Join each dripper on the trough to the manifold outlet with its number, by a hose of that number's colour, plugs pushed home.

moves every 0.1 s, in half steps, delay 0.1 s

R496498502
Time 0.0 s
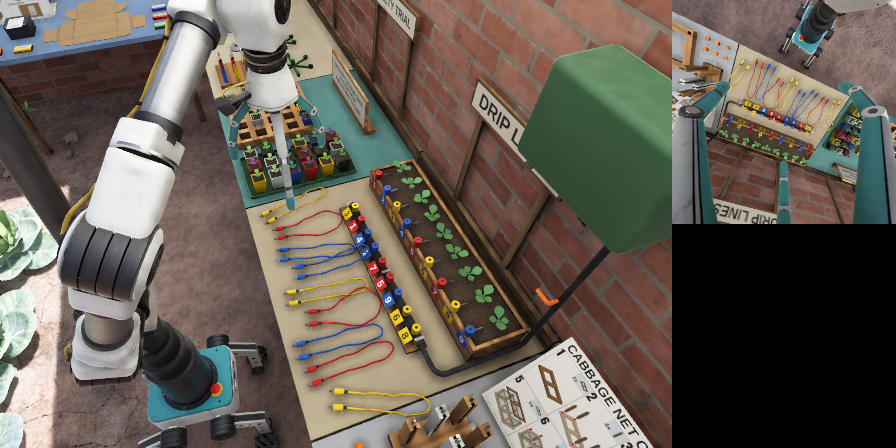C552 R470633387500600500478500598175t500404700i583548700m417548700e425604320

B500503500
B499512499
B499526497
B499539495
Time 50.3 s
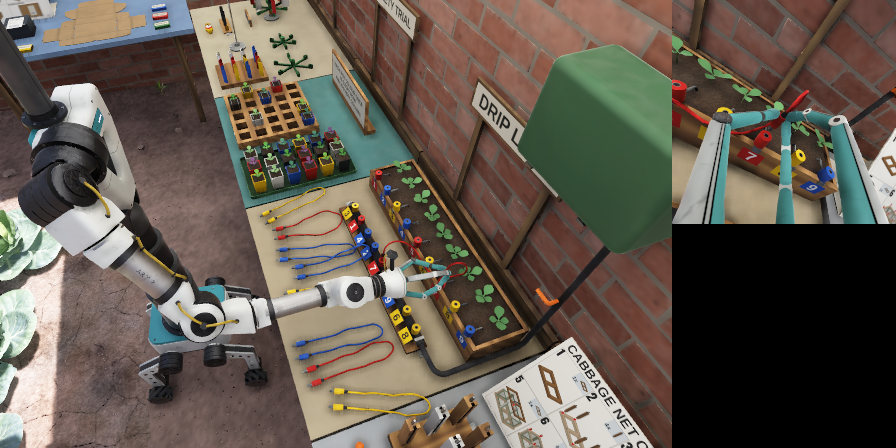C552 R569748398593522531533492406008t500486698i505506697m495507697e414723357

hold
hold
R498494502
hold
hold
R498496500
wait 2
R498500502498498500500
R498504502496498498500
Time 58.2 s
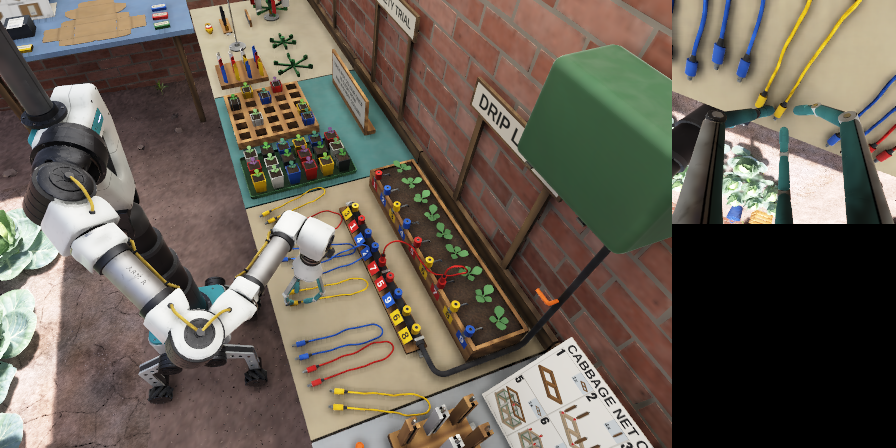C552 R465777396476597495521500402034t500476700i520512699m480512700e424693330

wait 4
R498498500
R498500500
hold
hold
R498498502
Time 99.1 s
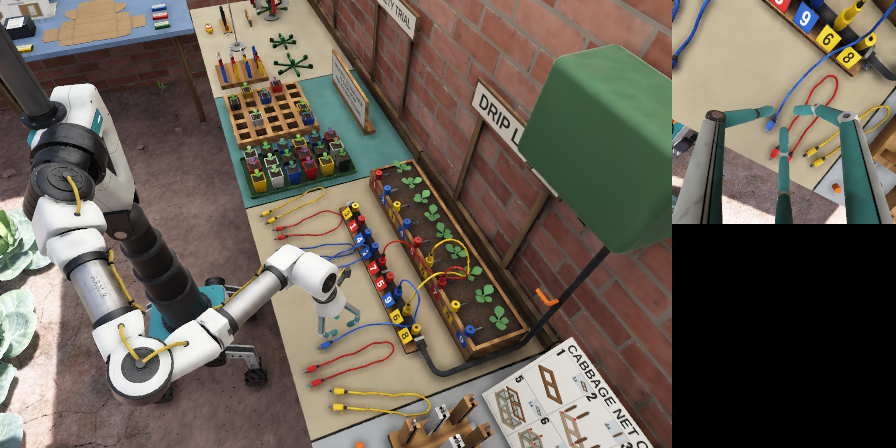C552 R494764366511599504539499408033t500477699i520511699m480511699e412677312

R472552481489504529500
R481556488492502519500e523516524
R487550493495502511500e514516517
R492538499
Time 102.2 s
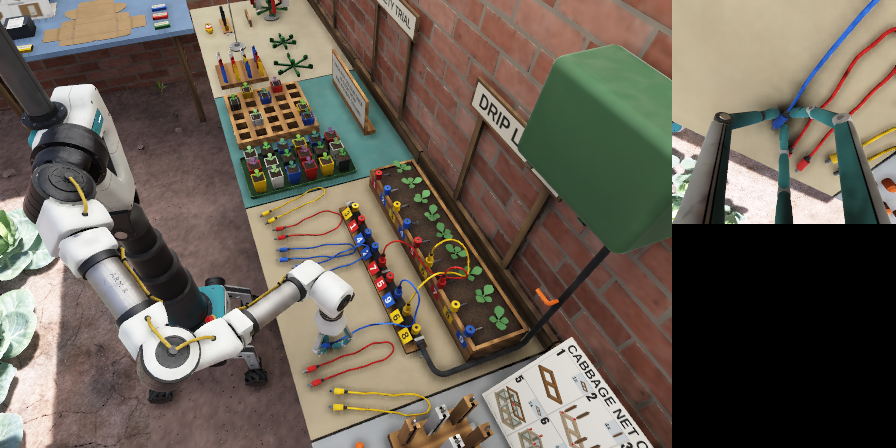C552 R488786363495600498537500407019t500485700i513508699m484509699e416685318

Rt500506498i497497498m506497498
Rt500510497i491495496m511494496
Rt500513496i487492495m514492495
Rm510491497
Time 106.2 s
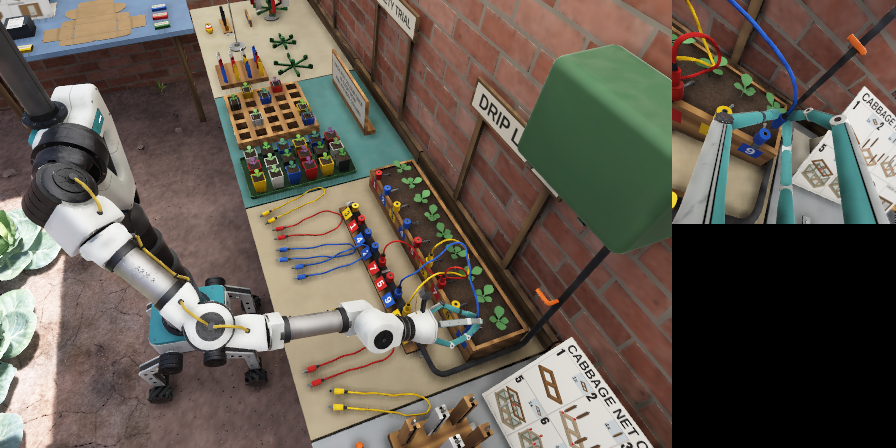C552 R582748361591534523529487405009t500487699i507507698m494509697e426702342

hold
hold
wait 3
R492496505
hold
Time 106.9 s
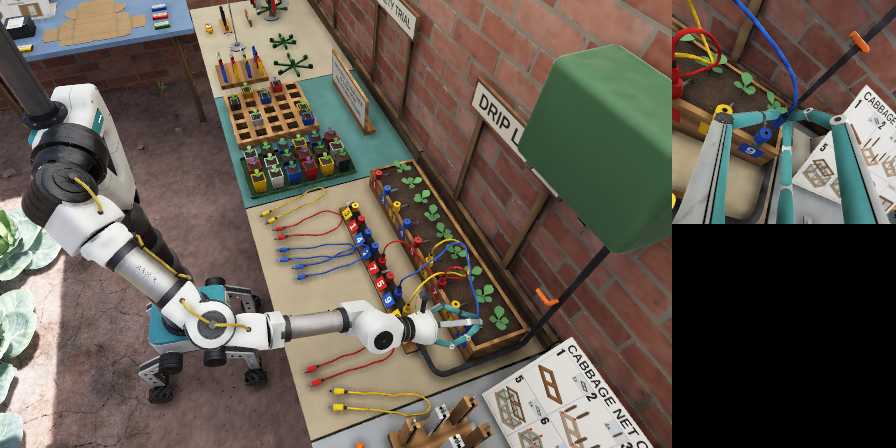C552 R582749362591534523529487405009t500487699i507507698m494509697e426703343

hold
hold
hold
R494500505498498502500t500519493i483488492m514487493
R494506505499498506500t500520492i482487491m515486492
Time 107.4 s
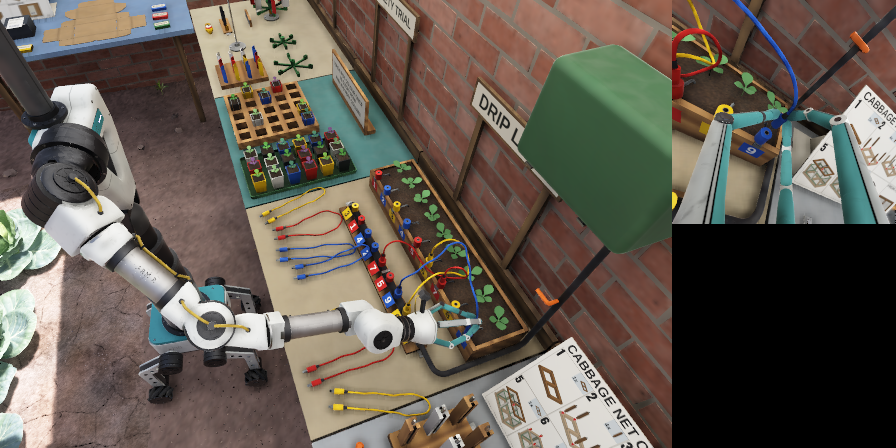C552 R582749362591534523529487405009t500487699i507507698m495509697e426703342

R496512502497498506500i481487491
R496518502497498508500
R494524503
R496524502
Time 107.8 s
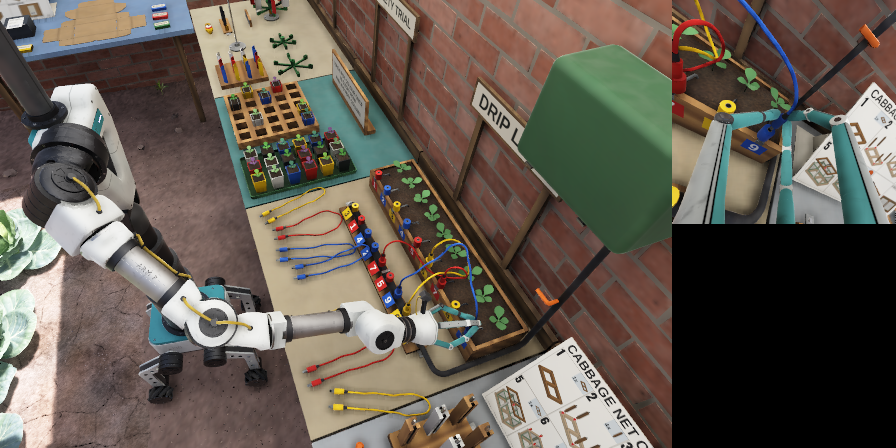C552 R582752362590538523530486406009t500487699i507507698m495509697e428700342

R494528501
R494530501
R492536499t500522492i478484489m518484491
R491542495t500525490i474483486m520482488
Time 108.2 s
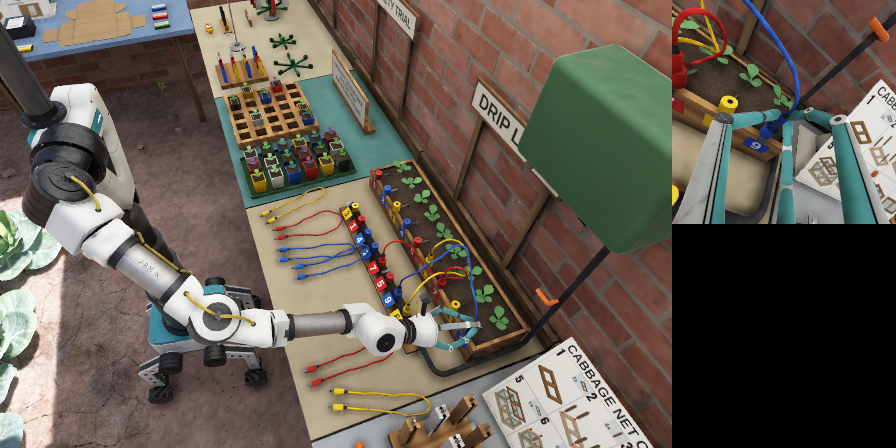C552 R582755362590537524531487406009t500488699i508507698m497509696e429699344

R491540493t500528489i470481484m523480487
R491542489m521480487
R491540487
R490540485
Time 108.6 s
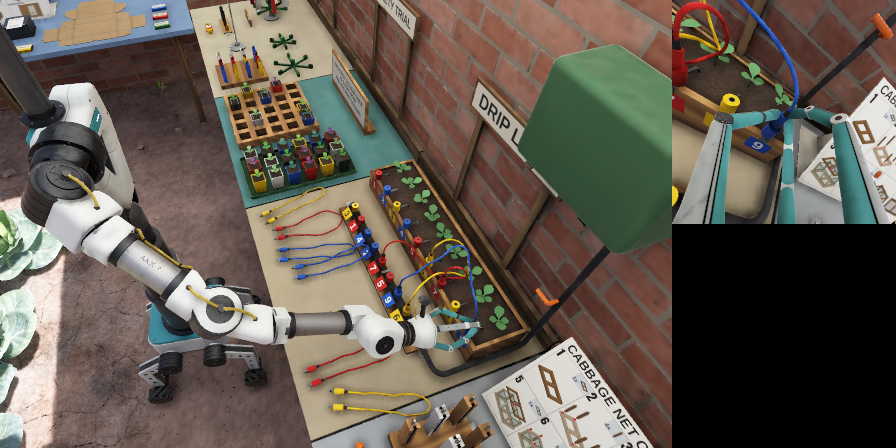C552 R582756362590536525531487406009t500488699i511506698m500509695e431699347

hold
hold
hold
hold
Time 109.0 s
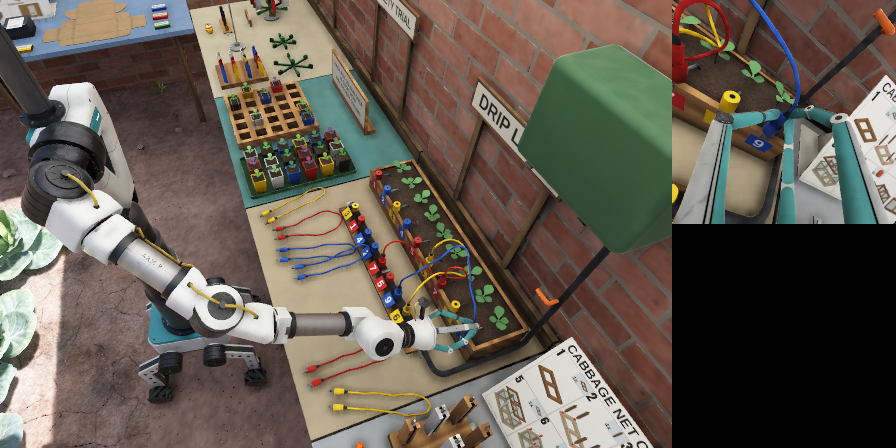C552 R582757362590536525531487406009t500487699i511506698m501509695e431699347

hold
R491522493
R492514497t500528489i468482484m519483488
R494506501t500519492i477487489m511488493
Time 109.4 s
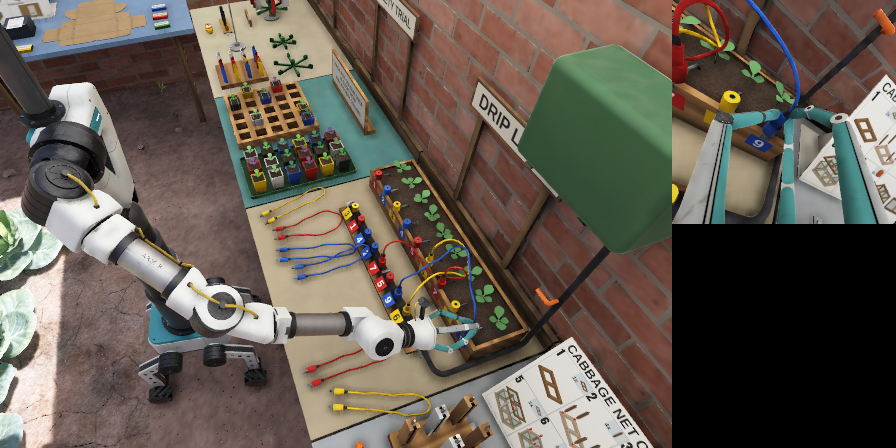C552 R582756362590536525531487406009t500488699i510506698m501509695e431699346

R494498503t500502498i495497498m494498501
R494496503t500490501i508505501m482505504
Rt500489501i511506501m480505504
Rt500490501i510506501m483503503
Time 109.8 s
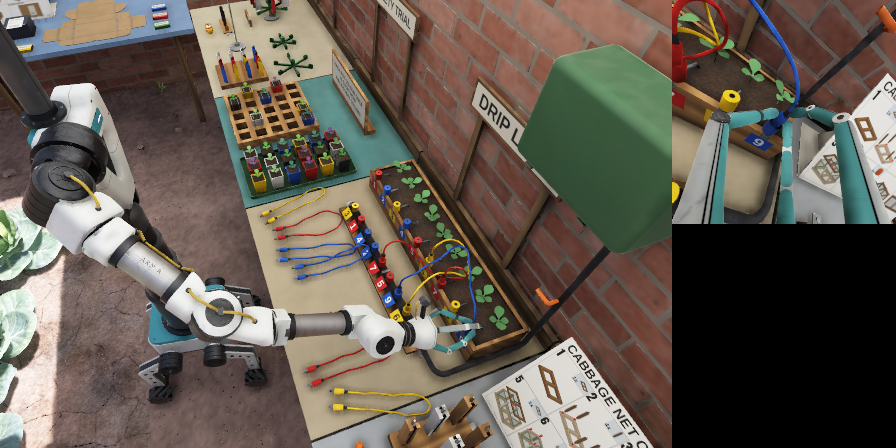C552 R582757361589539523530487406028t500479699i517510699m485513699e429700345

Rt500497501i504502501m494499501
Rt500501500
Ri499499500m501499500
hold
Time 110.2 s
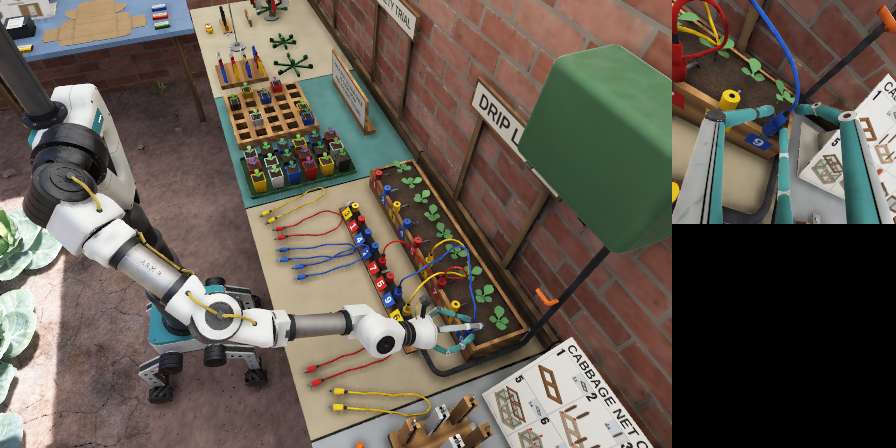C552 R582757362589538523531486406035t500476699i521512700m479512700e429700345

Rm501500500
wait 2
R484494502
R474488499
R453478495500502504500
R434466489501504508500
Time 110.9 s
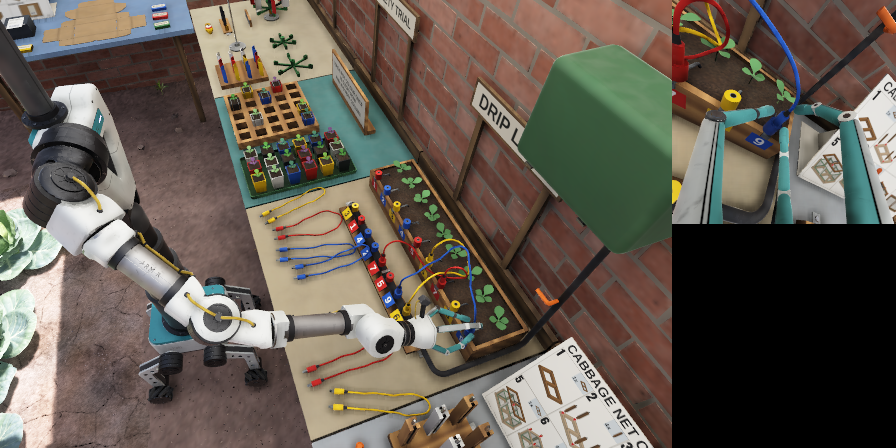C552 R580756361589539523531486406034t500476699i521512700m480512700e426702342

R418452484500506516500e436482404
R407440479499508526500e443450391
R401432478498510536500
R397432480499512544500
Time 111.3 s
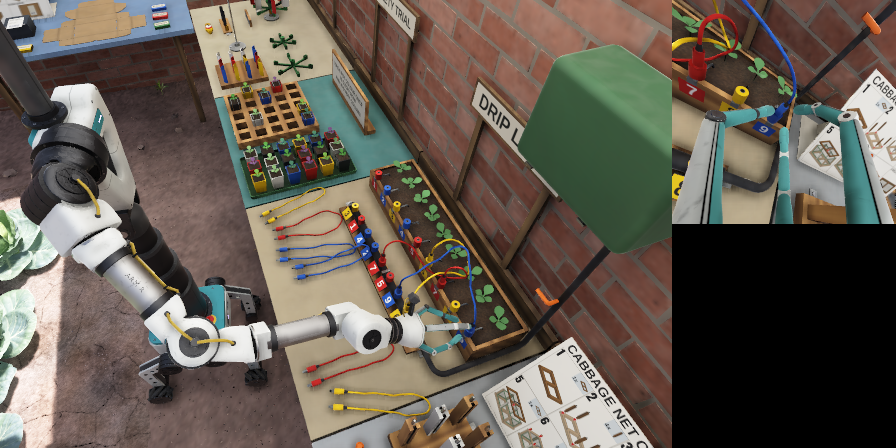C552 R569750358586547520528489405034t500476699i521512700m480512700e416698326

R395430481499512548500
R393432481499512550500
R393434479499512552500
R397438478497512553500
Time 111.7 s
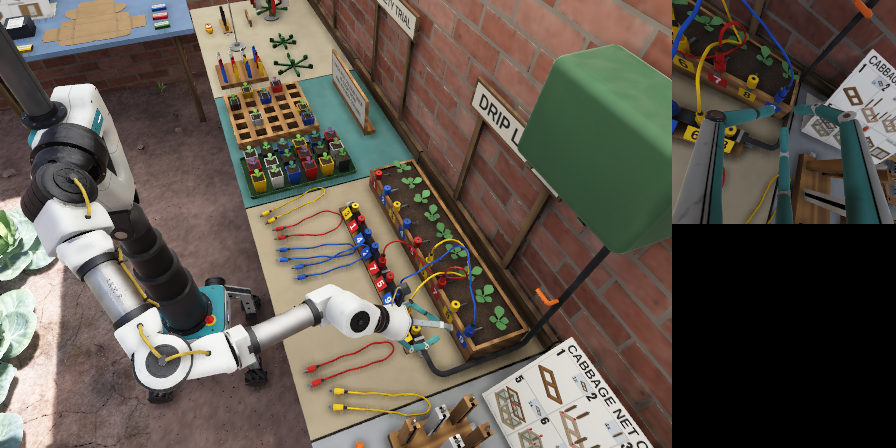C552 R553741354574566514523495403034t500476699i521512700m480512700e412683314

R403456474497512553500
R408480467497514553500
R415512458499514552500e507464493
R420536450499514550500e512478501
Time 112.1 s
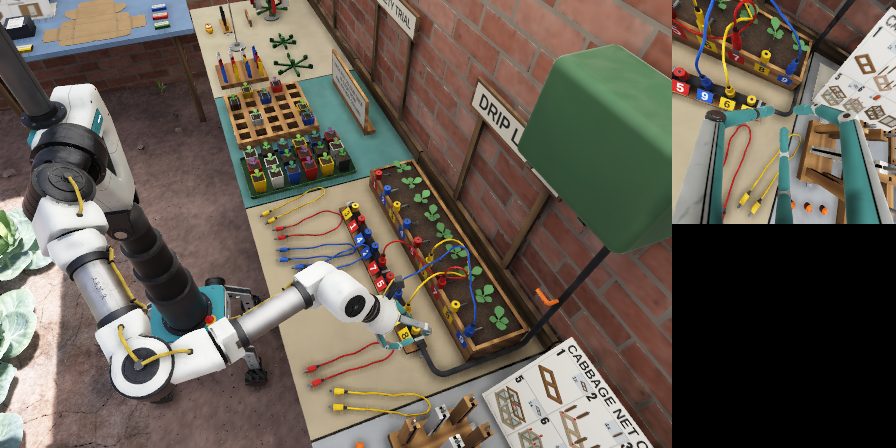C552 R537737349554584508517499401034t500476699i521512700m480512700e411675310

R424552446499514550500
R428560441497514551500
R428564441497514551500
R428568441497514551500
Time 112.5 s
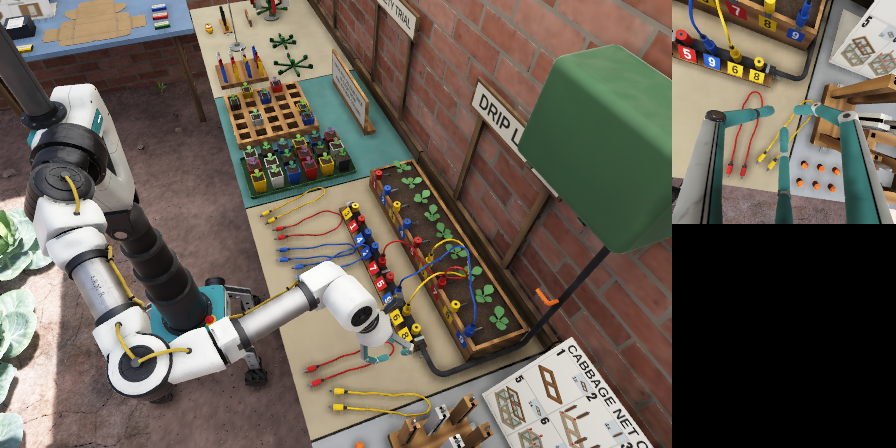C552 R524745340531595505509502400034t500476699i521512700m480512700e413674311

R428568441497514551500
R430568441497514551500
R430568441497514551500
R430568441497514549500
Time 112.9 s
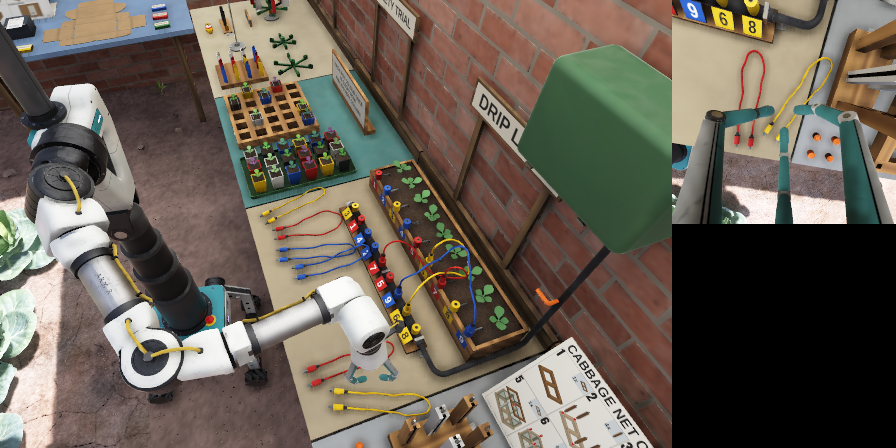C552 R512757330505600502502502400034t500476699i521512700m480512700e418676316

R434570446499514544500
R441570454498512538500
R455570469499508528500
R466566481498504518500
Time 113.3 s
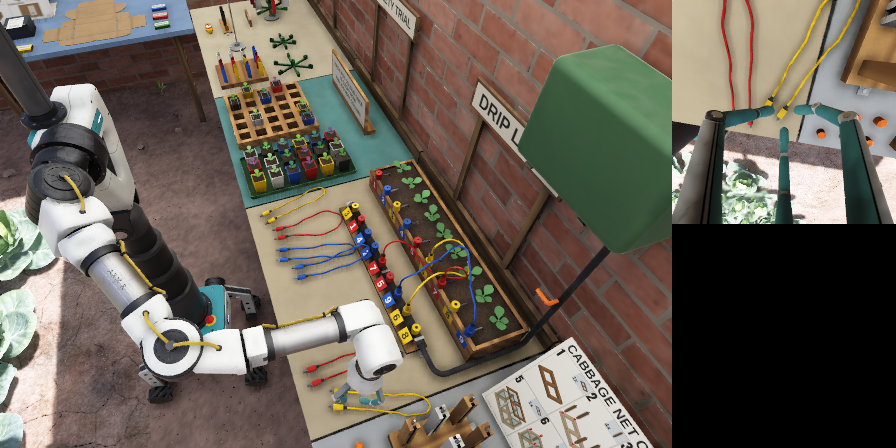C552 R501768321482598502494501400034t500476699i521512700m480512700e423680323

R479554492
R486538497
R492522499
hold
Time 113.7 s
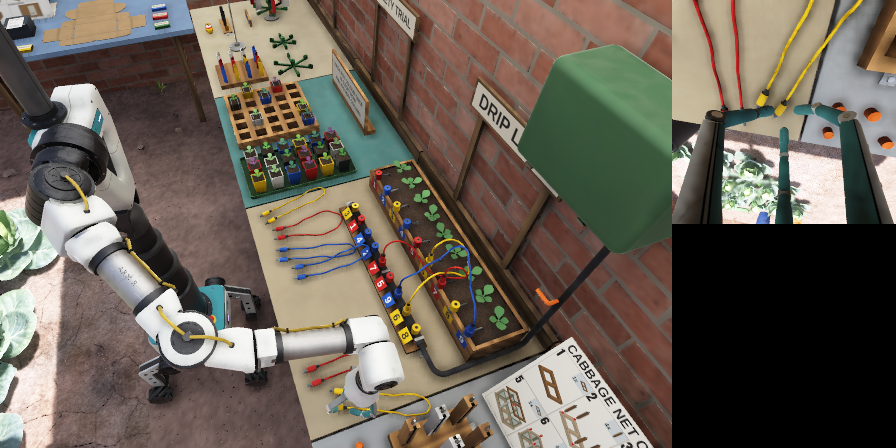C552 R498777319476597502493500400034t500476699i521512700m480512700e425683326

hold
hold
hold
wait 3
R498496502
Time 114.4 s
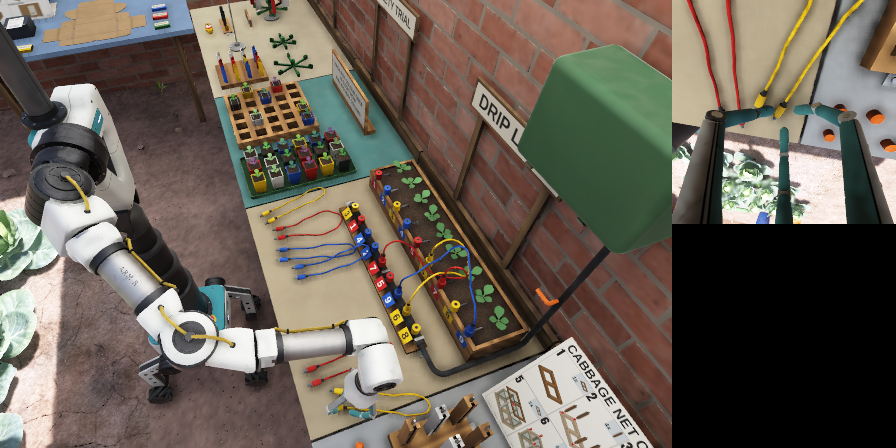C552 R498778319476597501493500400034t500476699i521512700m480512700e425684326

hold
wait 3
R496502502
R494510503500502500500
R490524501
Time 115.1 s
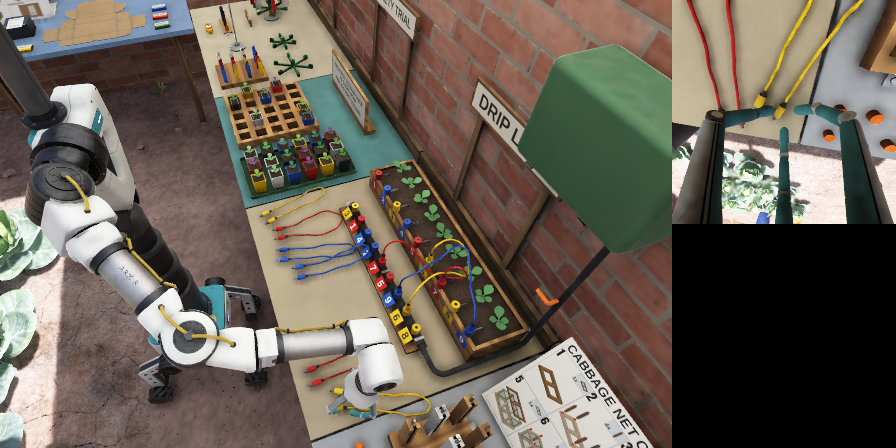C552 R498778319476597501493500400034t500476699i521512700m480512700e425684327

R488534501
R488538501e512516519
R488536503500500500500e512512519
R490526503
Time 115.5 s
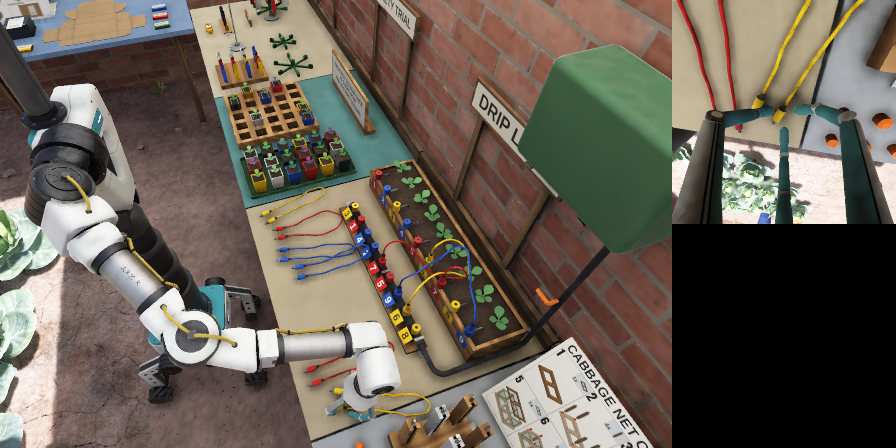C552 R497783319476597502492500400034t500476699i521512700m480512700e425686328

R492518503
R492510503
hold
Rt500503500i499500501m503498500
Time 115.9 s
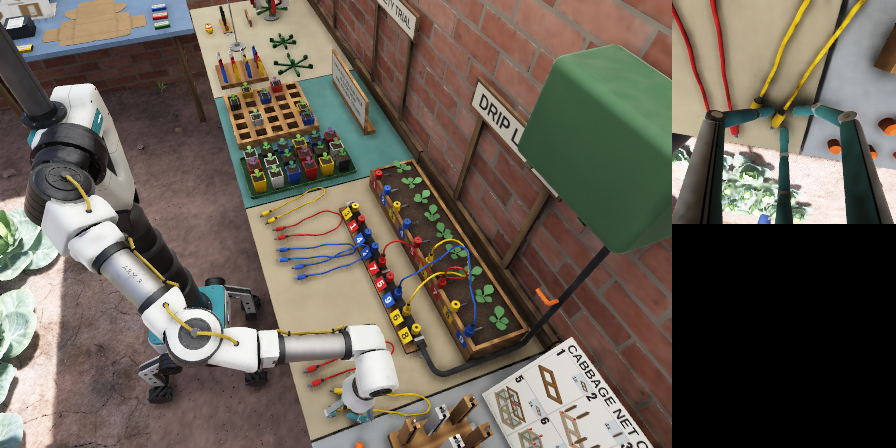C552 R497786319476597502492500400033t500476699i519511698m480512700e426686328

Rt500505500i498499501m504497500
Rt500505500m505497500
Rt500505500i499499502m505497500
Rt500505500i500499502m505497500
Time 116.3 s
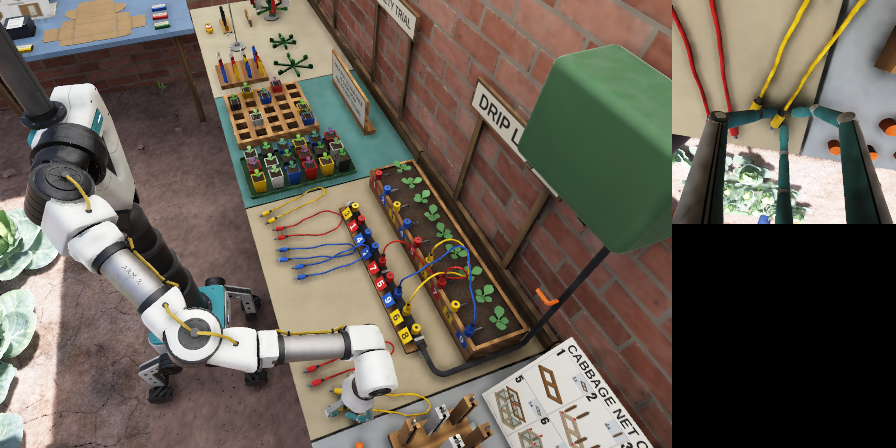C552 R496786319476597501492500400023t500482699i515510698m485509700e425686328

Rt500505500i500499502m505497500
Rt500499500i500499502m500500499
Ri499499502
Ri499498502
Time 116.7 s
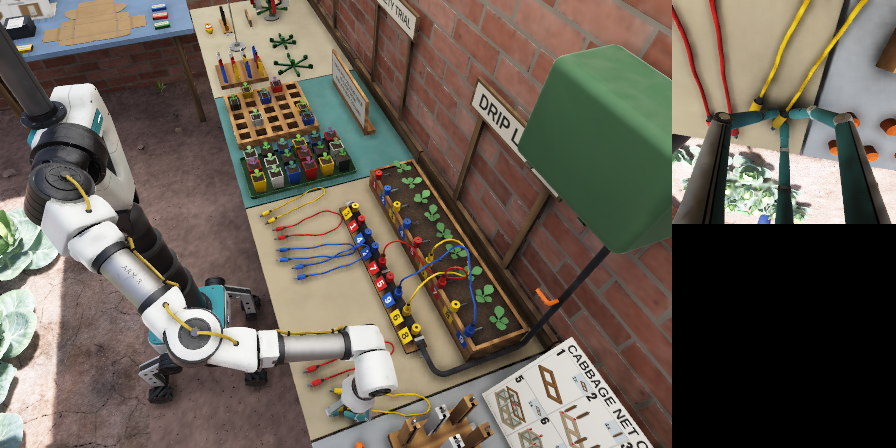C552 R496786319476597502492500400018t500483700i511508698m487508700e426686328

Ri499498502
Ri499498502m499500501
Rt500501500i502500501
Rt500509497i494495497m510494496
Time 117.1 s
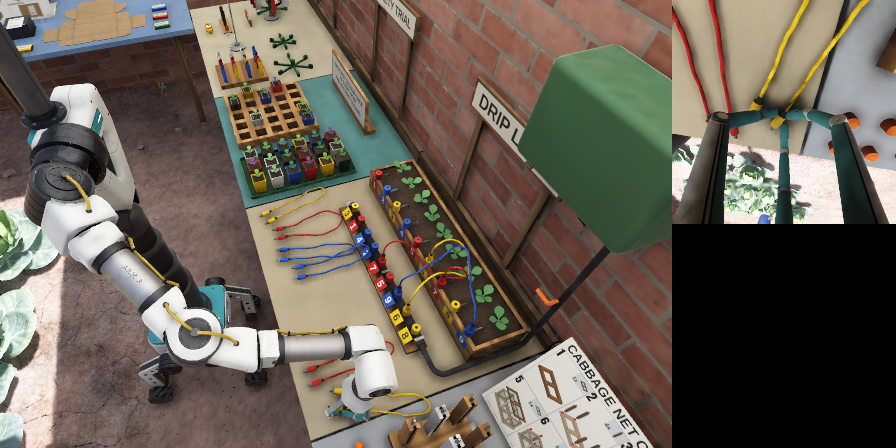C552 R496786319476597502492500400016t500482700i507505699m486509700e426686328

Rt500517494i485490493m520488492
Rt500521492i479486489m523486489
R494500501i481485490m515488493
Rt500520493m512487494
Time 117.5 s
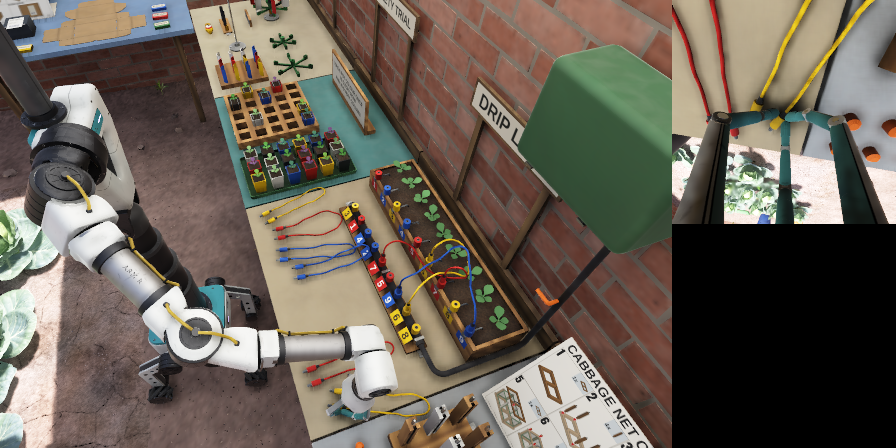C552 R496787320476597502492500400007t500485698i504505697m495506697e426687329

Rt500519493i482485490
Ri482484490
hold
hold
R494492501i484483490m512486493
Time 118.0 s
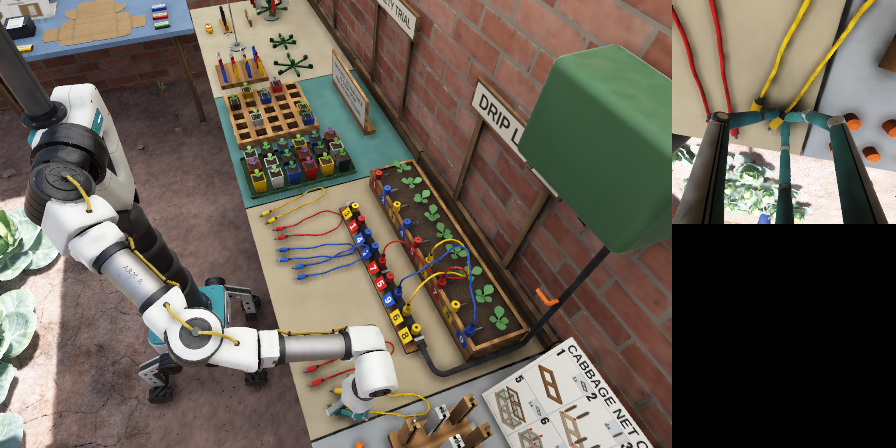C552 R496787319476597502492500400007t500485698i504505697m494506697e426687329

R494482501
R496466504500500498500
R503450510501498492500t500514496i488491495m511492496
R512444521502494484500
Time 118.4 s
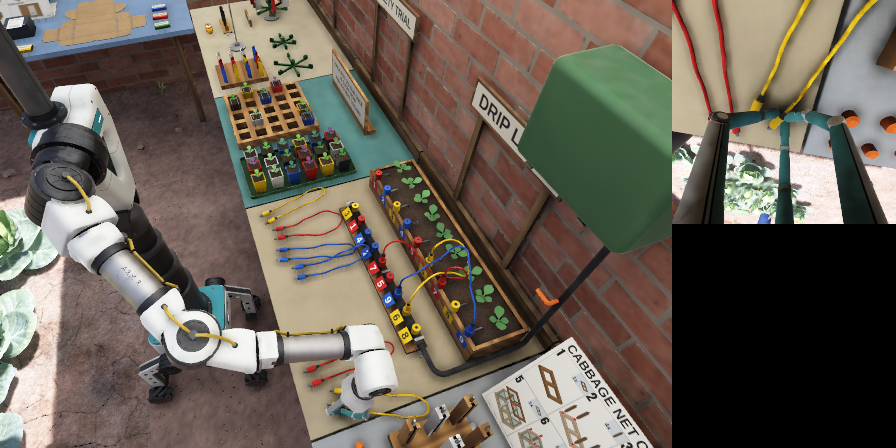C552 R496783320477597502493500400007t500485699i504505697m494506697e424685326

R519444530503492474500m511492495
R526450542502490464500
R533454549504488457500t500515495i487490493m512491494
R536458555505486453500t500517494i484488492m515489493
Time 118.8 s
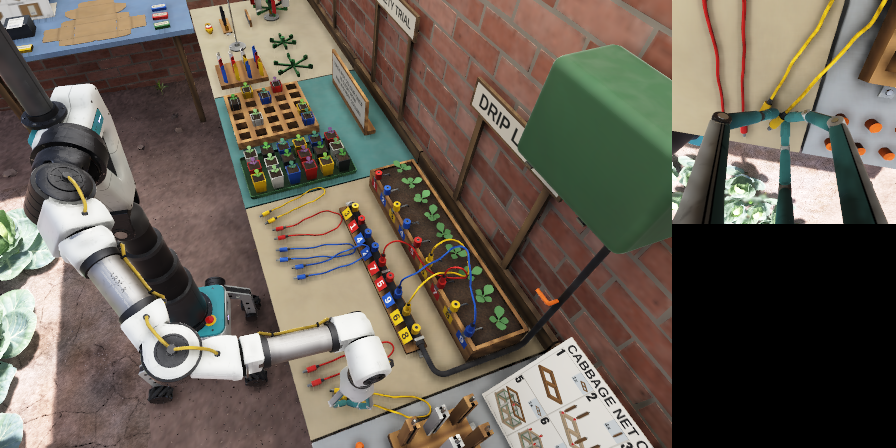C552 R501776325492600502498502400007t500485699i504505698m494506697e416682317

R538458556505486451500t500519493i482487490m517488491
R538460556505486449500t500520493i481486490m518487491
R540462556505486449500
R540462556505486449500t500517494i485488492m514489493
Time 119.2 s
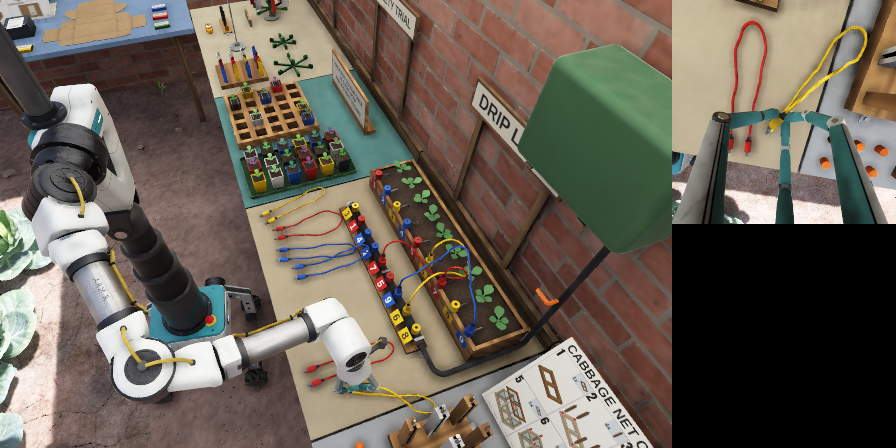C552 R510770334521598505507504400007t500485699i503505698m494506697e408679309

R540464556505486449500t500515495i488490493m511491494
R540464556505486449500
R540464556505486449500t500514496i489490494m510491495
R540466556507484449500
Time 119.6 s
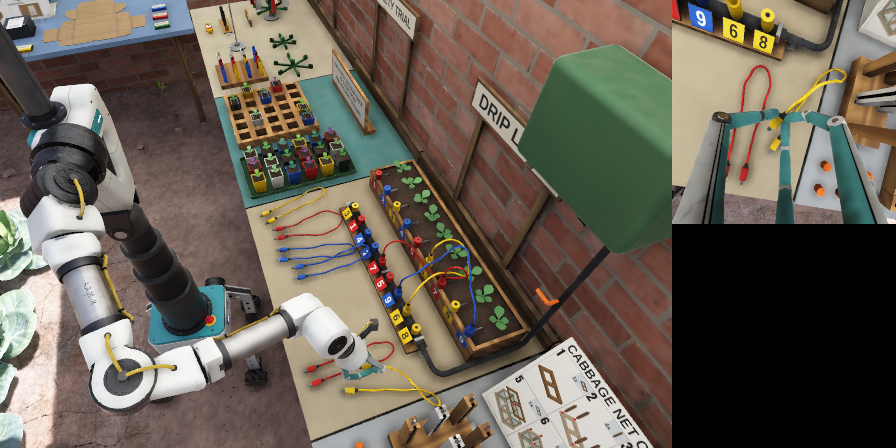C552 R518765342543590509514503401007t500485699i504505697m494506697e402678306

R540466556505484449500e475506489
R540468554505484449500
R540468556505484449500
R542470556505484451500t500515495i488489494m512491495
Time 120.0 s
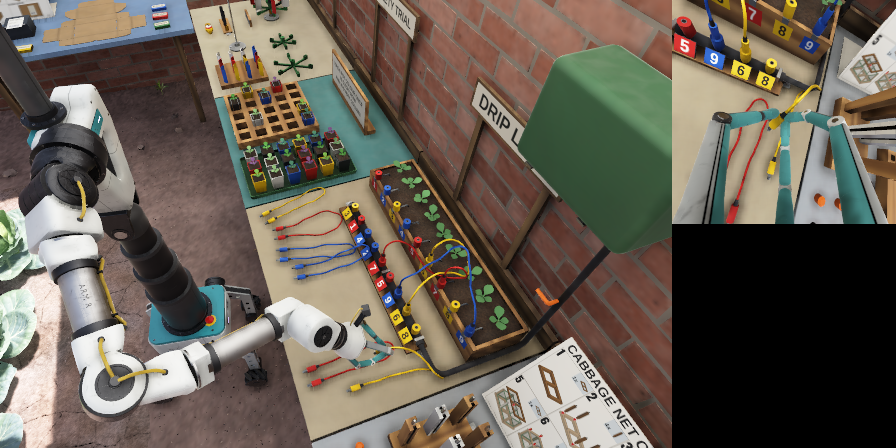C552 R526759350564576515523501403007t500485699i504505697m494506697e398680304

R544472558505484449500i489490494m510491495
R548478555505486449500
R550488553505486449500i488489494m512491495
R553498549505486449500t500517493i485488492m514489493
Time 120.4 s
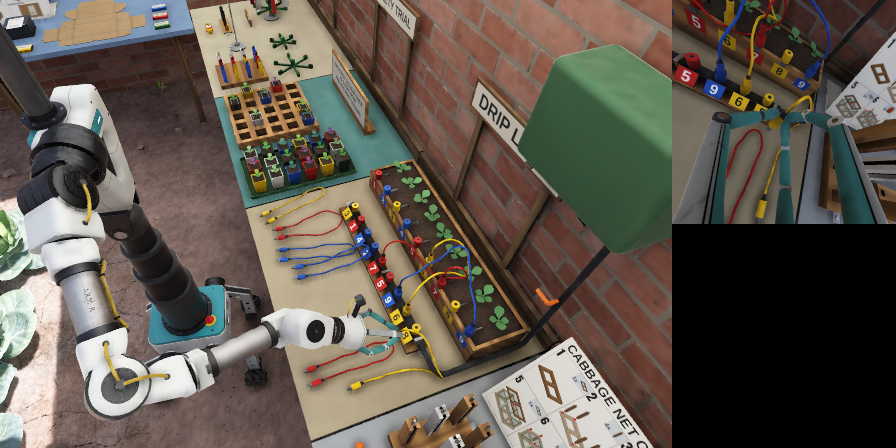C552 R535754359579556523530497405007t500485699i504505697m494506697e395691308

R555508545505486449500t500520493i483486491m517488492
R554518539503486451500t500520492i482485490m518487491
R550526533504488457500t500520493
R539534526502492466500
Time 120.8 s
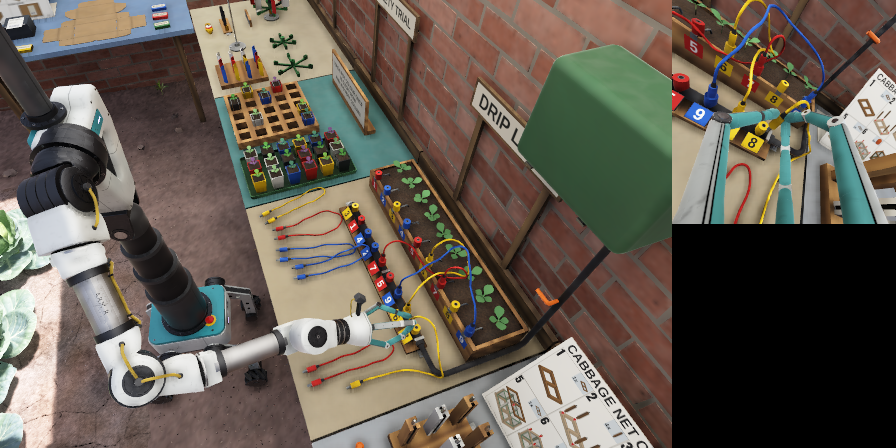C552 R544755366589534531536491407007t500486698i503505697m494506697e393713322

R528538521502496476500
R518534514501498486500
R509526509t500514495i490489494m510491495
hold
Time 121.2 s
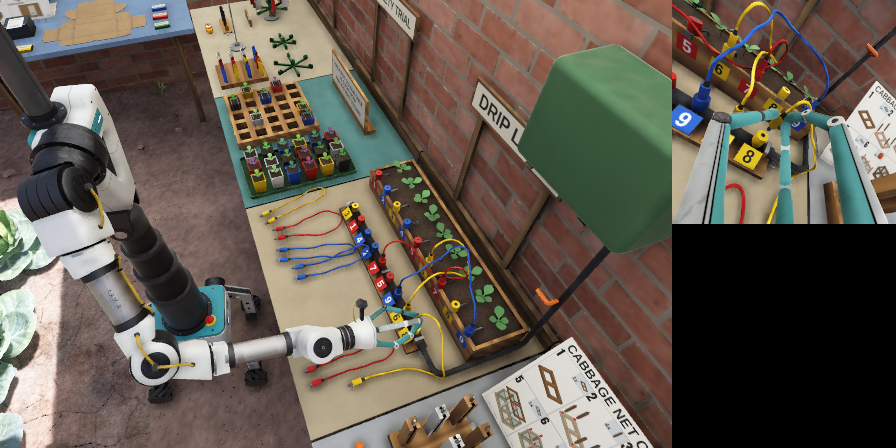C552 R548760369591525533537488408007t500486698i503505697m494506697e394723334

hold
hold
hold
R498496502
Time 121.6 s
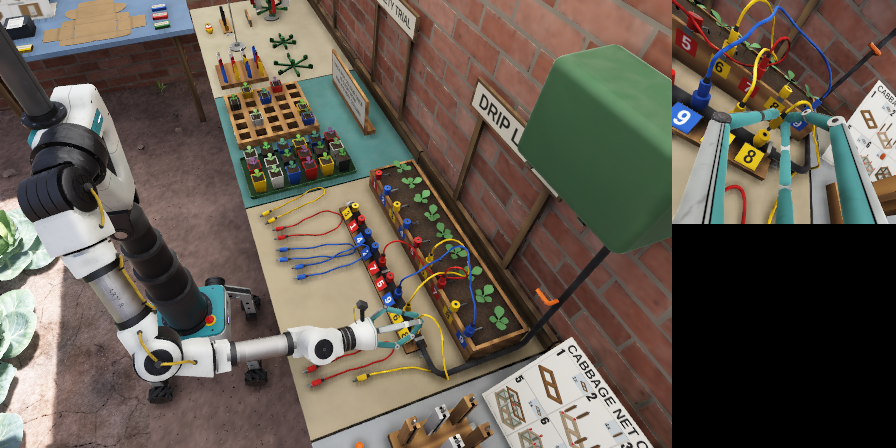C552 R549761369591525533537488408007t500485698i503505697m494506697e394724335

hold
hold
hold
hold
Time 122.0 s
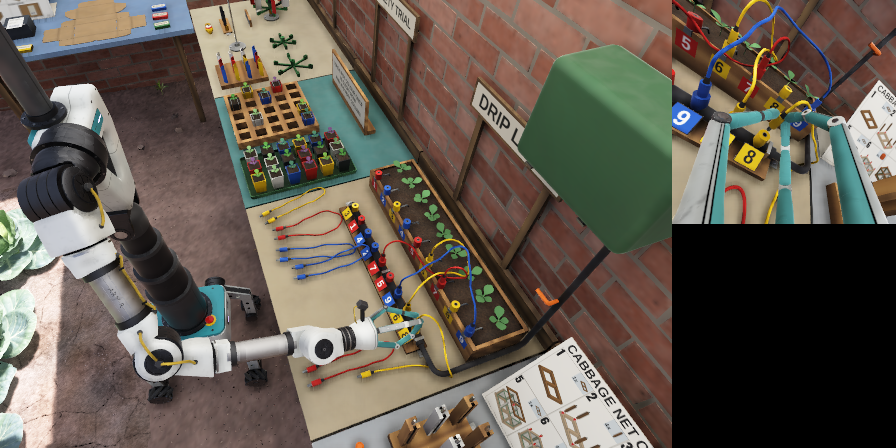C552 R549761369591525533537488408007t500485698i503505697m494506697e394724335

hold
hold
hold
R498502502498498496500t500516495i487487493m513489494
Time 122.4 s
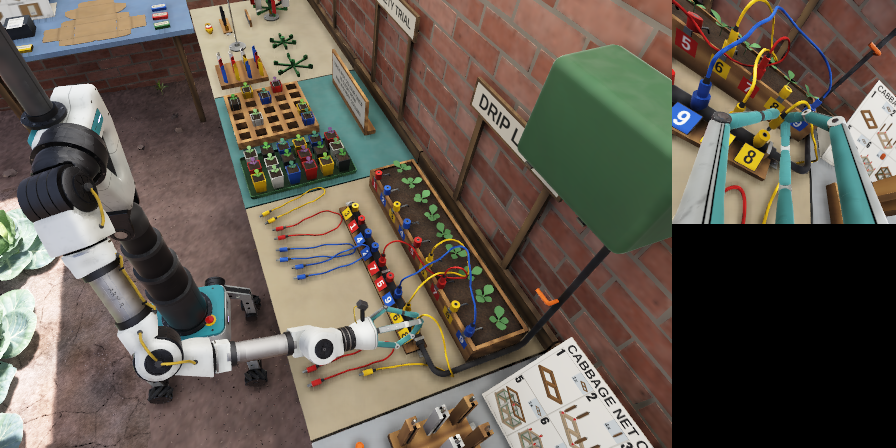C552 R549761369591525533537488408007t500485698i503505697m494506697e394724335

R498510502495498492500t500518494i484486492m516488493
R498518502493498491500t500519493i484486491
R498526502491498491500m516488492
R498526500493498493500
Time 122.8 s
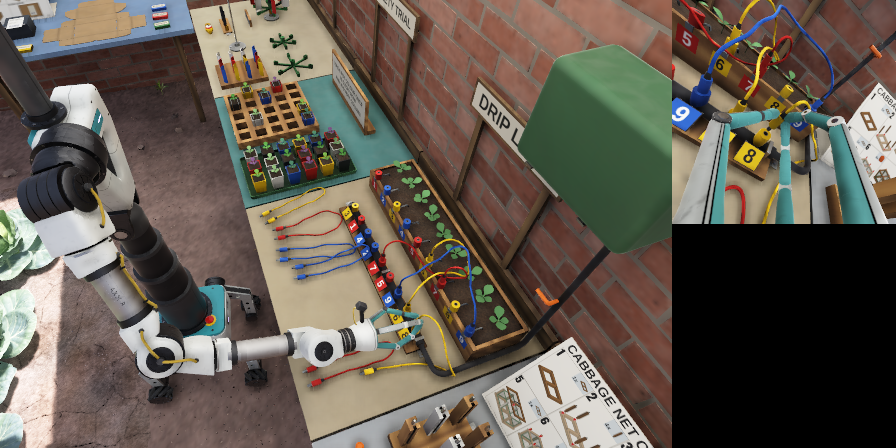C552 R549763369592522533537484409007t500486698i503505697m494506697e394726339

R496528500
R498528498
R496530498
R496536496t500521492i480483489m518486491
